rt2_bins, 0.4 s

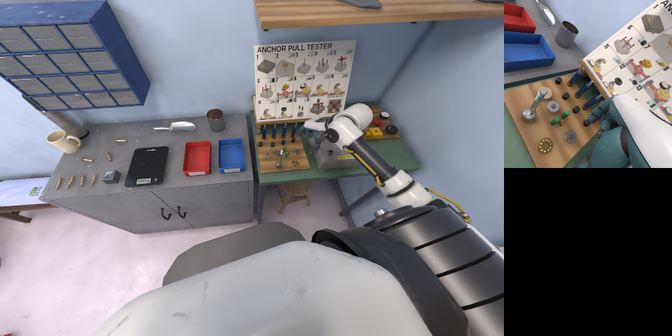R 429 -379 972, 0 0 -100, 96 27 0, 54, tips 15 -2 125, 15 90 126, 6 44 74, -10 40 66, -21 39 59. Base. Camera 55 -27 1530, 50 -15 -85, -30 -95 0

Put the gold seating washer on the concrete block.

0 168 180 90 129 127 174 162 128 138 128 128 123 128 128 128 128 128 128 128 128 128 128 128 128 128
